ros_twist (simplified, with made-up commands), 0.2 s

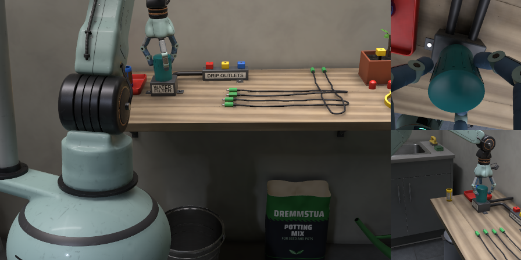R 521 166 104, 0 0 -100, 9 -100 0, 61, tips 0 -39 146, 35 11 146, -30 27 146. Camera -715 -557 582, 80 40 -45, 43 -90 -4

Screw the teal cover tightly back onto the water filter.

twist: {linear: {x: -0.003, y: 0.000, z: 0.117}, angular: {x: 0.00, y: 0.00, z: 0.00}}
gripper: {position: 0.100}
thumb: {thumb_x: 0.000, thumb_y: -0.051, thumb_z: 0.005}
index: {index_x: 0.060, index_y: 0.065, index_z: 0.001}
middle: {middle_x: -0.054, middle_y: 0.007, middle_z: 0.005}
